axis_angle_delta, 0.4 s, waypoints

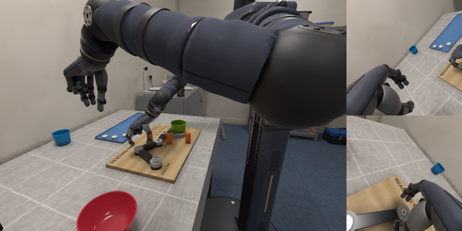R 460 -9 826, 0 0 -100, 100 6 0, 52, tips 15 13 124, 24 80 125, 6 81 125, -10 40 66, -21 39 59. L 520 241 1075, 10 -9 -99, -76 64 -14, 35, tips 15 -21 125, 24 -72 126, 6 -72 126, -10 -40 66, -21 -39 60. Base. Camera 320 685 1185, -2 -95 -32, -100 2 -2

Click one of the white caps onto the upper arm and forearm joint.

right position: 9.6 -10.8 -1.4; rotation: 0.01 0.00 -1.00 13.7; gripper: 5.2; thumb: 0.0 0.0 0.0; index: -0.1 0.1 0.0; middle: 0.0 0.0 0.0; ring: 0.0 0.0 0.0; little: 0.0 0.0 0.0
left position: 0.0 0.0 0.0; gripper: 3.6; thumb: 0.0 0.1 0.0; index: 0.0 0.0 0.0; middle: 0.0 0.0 0.0; ring: 0.0 -0.1 0.0; little: 0.0 0.0 0.0
base: 0.0 0.0 0.0
